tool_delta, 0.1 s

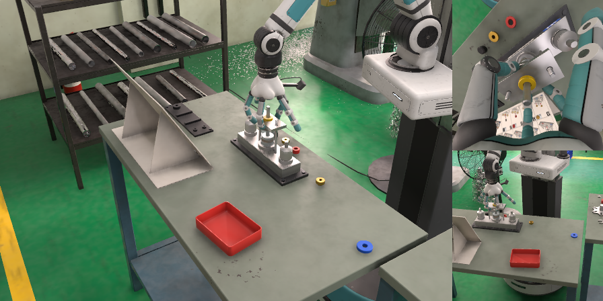R 105 714 1296, 0 100 0, -86 0 -50, 58, tips 0 -36 146, 108 -35 134, 21 31 146, -21 31 146, -108 -35 133. Base. Camera 857, -2 54 84, 100 3 0

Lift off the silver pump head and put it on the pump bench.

R500500488500500500485t500514495i494502505m494488497r506489497l506502505
